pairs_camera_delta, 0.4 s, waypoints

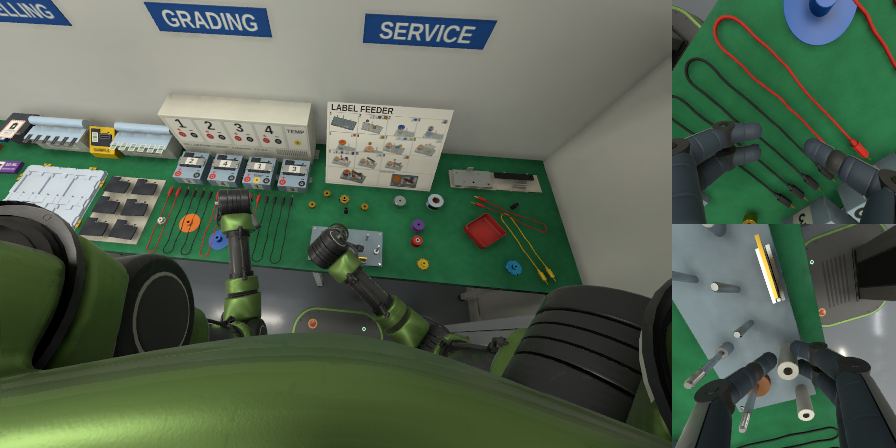R 0 93 824, -1 42 91, -30 86 -41, 15, tips 0 -16 146, 12 15 147, -12 18 148. L -302 -14 872, 1 42 91, -56 -75 35, 37, tips 0 27 128, 12 -28 130, -12 -28 130. Base. Camera 843, 0 -42 -91

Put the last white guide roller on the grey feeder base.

R: position x=+60 y=-48 z=-32 rotation rx=+0.0 ry=+1.1 rz=+2.5 grip=+12 thumb thumb_x=+0 thumb_y=-6 thumb_z=+0 index index_x=+0 index_y=+7 index_z=+0 middle middle_x=+0 middle_y=+5 middle_z=-1 | L: position x=-95 y=+34 z=+4 rotation rx=+0.0 ry=-4.9 rz=-9.6 grip=+1 thumb thumb_x=+0 thumb_y=+2 thumb_z=+1 index index_x=+0 index_y=+1 index_z=+1 middle middle_x=+0 middle_y=+1 middle_z=+1 | base forward=+0 left=+0 turn_left=+0.0
